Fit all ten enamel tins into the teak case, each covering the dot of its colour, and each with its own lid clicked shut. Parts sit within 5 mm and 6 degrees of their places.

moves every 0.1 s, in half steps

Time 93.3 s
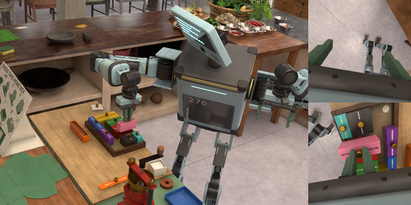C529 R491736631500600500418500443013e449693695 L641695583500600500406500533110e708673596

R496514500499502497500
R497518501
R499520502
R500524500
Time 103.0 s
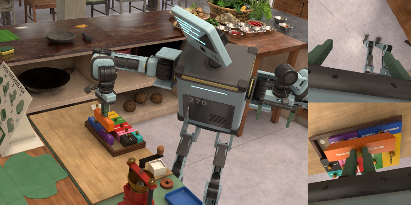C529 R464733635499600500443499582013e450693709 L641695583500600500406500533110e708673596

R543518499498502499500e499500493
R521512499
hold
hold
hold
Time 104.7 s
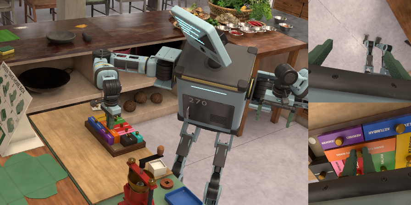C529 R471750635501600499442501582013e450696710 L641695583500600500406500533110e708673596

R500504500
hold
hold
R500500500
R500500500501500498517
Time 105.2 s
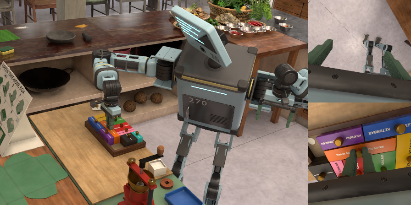C529 R471750635501600499442501582014e450696710 L641695583500600500406500533110e708673596

hold
R500498500
hold
R500496500
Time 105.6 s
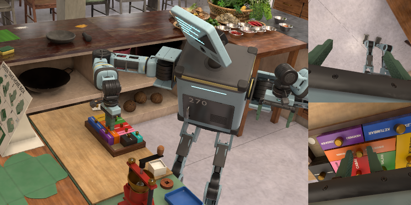C529 R471750635502600500442501582030e450696710 L641695583500600500406500533110e708673596

R500484500
R499470502
R496466513499502502500
R489470532501504503500
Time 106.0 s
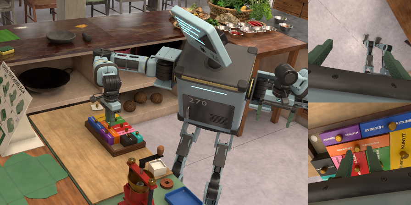C529 R470745636501600499443501582030e451695711 L641695583500600500406500533110e708673596

R478482563502508501500
R468494587502510501500
R462500604502512501500e540500613
R460500614500514500500e555504619
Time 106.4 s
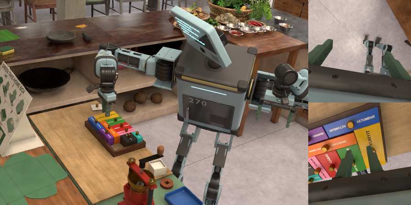C529 R464743654500600500449500586030e456694730 L641695583500600500406500533110e708673596

R460498617500514500500e567504618
R460500617500514500500e574500603
R461512615502514501500e579504597
R460522612502516501500e577504578
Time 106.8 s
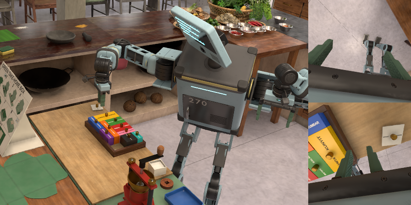C529 R455744679500600499459501591030e473695754 L641695583500600500406500533110e708673596

R460530608502514501500e575502566
R466532597502512501500e565502550
R475522573502510501500
R485508544500506500500
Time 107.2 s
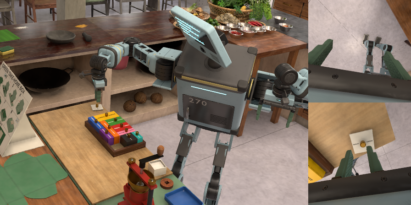C529 R448750700500600500468500595030e487695766 L641695583500600500406500533110e708673596

R492502521
hold
hold
hold
R501518498
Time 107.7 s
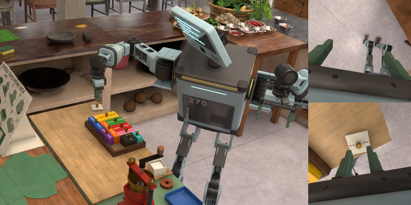C529 R447751702500600500468500595030e489695767 L641695583500600500406500533110e708673596

R500536496
R500544496e496512498
R501544498
R500532500
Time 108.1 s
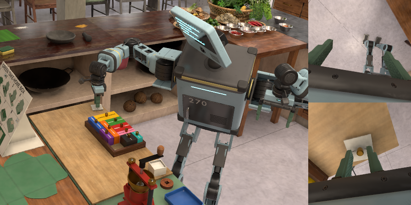C529 R447760702500600500468500595030e488696767 L641695583500600500406500533110e708673596

R500518500
R500508500
hold
hold
R500500500500500500470
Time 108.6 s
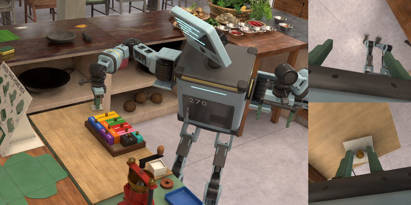C529 R447762702500600500469500595030e488696767 L641695583500600500406500533110e708673596

hold
hold
hold
hold
hold
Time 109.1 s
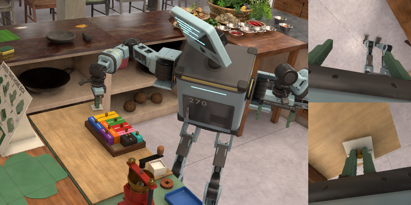C529 R447762702500600500469500595013e488696767 L641695583500600500406500533110e708673596

R507484490
R517464475
R530442452500498500500e479498488
R543428432e463500475
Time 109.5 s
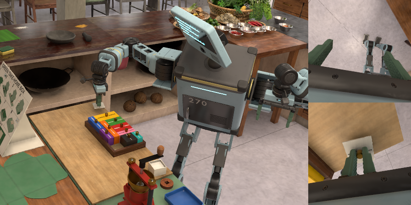C529 R451754696500600500468500595013e485696765 L641695583500600500406500533110e708673596

R552426417500498500500e445494457
R558434408e431498441
R559456407501496498500
R560478405
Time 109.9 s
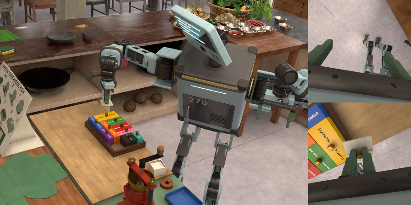C529 R463740677500600500466500594013e471695753 L641695583500600500406500533110e708673597

R560494405498498499500
R560500405498498499500
R561502408498496499500
R561500408
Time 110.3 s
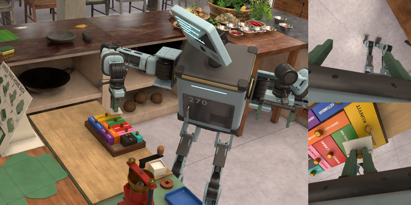C529 R475739659500600501464499593013e456693730 L641695583500600500406500533110e708673596

R560500405498498499500
R559502407498498499500
R561502408498498499500
R562500406498496499500
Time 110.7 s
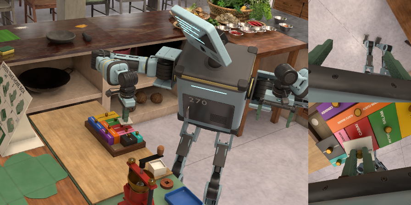C529 R490739636500600500463500593013e449694701 L641695583500600500406500533110e708673596

R562500406e507496368
R561500408500498500500
R559500407
R560502409498496499500
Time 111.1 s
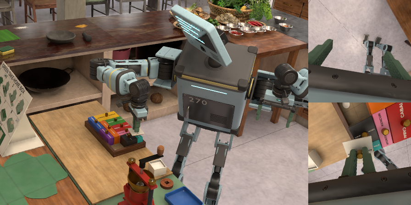C529 R503739615500600501461499592013e453694673 L641695583500600500406500533110e708673597

R561500408
R561502408e547494400
R561508407500498500500
R558514408500496500500
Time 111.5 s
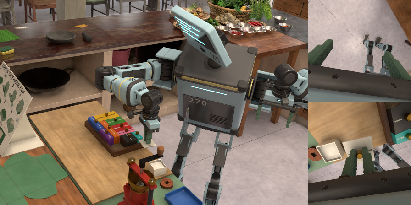C529 R517740595500600501459499591013e463694650 L641696583500600500406500533110e708673596

R555522416498496499500
R547528427
R532518449497498501500
R518506469
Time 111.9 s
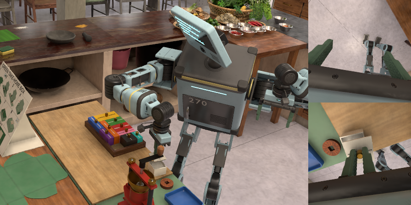C529 R527745579500600500457500590013e475696636 L641695583500600500406500533110e708673596

R509500487
R502500496
hold
hold
hold
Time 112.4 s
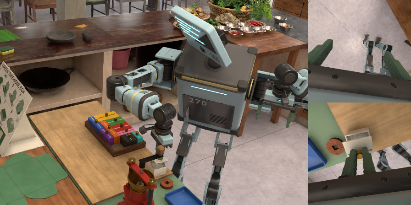C529 R528745577500600500457500590013e477696635 L641695583500600500406500533110e708673596

R496512500501500498500
R494524499503498499500
R494528499
R498526499500500500500
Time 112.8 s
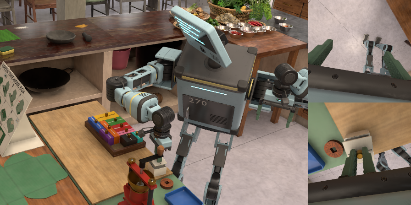C529 R527749577500600501456499590013e476698635 L641695583500600500406500533110e708673596

R500524500
R500524500
R500526500
R500534500
